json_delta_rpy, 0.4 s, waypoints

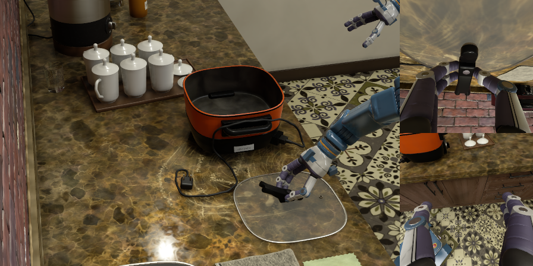R 597 -286 164, 58 54 -61, 67 -74 -1, 126, tips 0 -75 146, 12 74 147, -12 74 147. L 495 482 48, 44 51 -74, -76 65 0, 21, tips 0 18 145, 12 -19 146, -12 -21 147. Camera -19 1763 1158, 43 -71 -56, -85 -52 0

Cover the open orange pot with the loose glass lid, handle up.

{"right": {"position": {"x": 0.7, "y": 0.0, "z": -0.5}, "rotation": {"roll": 0.0, "pitch": 0.0, "yaw": -0.1}}, "left": {"position": {"x": 2.9, "y": 3.7, "z": 30.2}, "rotation": {"roll": 0.5, "pitch": -0.2, "yaw": 1.2}, "grip": 0.05, "thumb": {"thumb_x": 0.0, "thumb_y": -34.0, "thumb_z": -20.5}, "index": {"index_x": 0.0, "index_y": 29.4, "index_z": -13.4}, "middle": {"middle_x": 0.0, "middle_y": 30.1, "middle_z": -13.7}}}
